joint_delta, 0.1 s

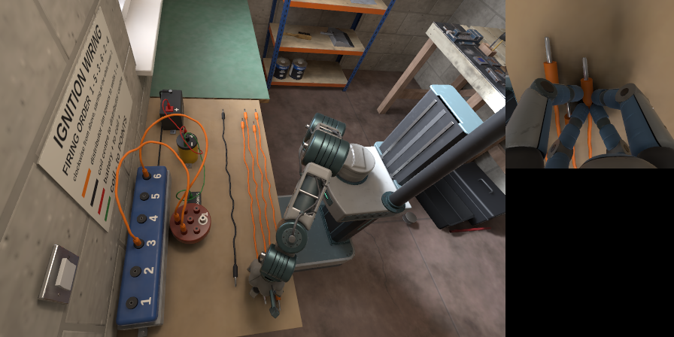R joints 16 -74 49 76 0 56 105, 470 357 840, -1 0 -100, 69 -73 0, 19, tips 0 -25 157, 16 0 157, 0 13 159, -15 0 160. Torso joints 579. Base. Camera 638 479 1715, -20 -53 -83, -98 15 14

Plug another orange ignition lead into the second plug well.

R501499504501502492499481t500519490i469500480m500464475r538500473 B500500500
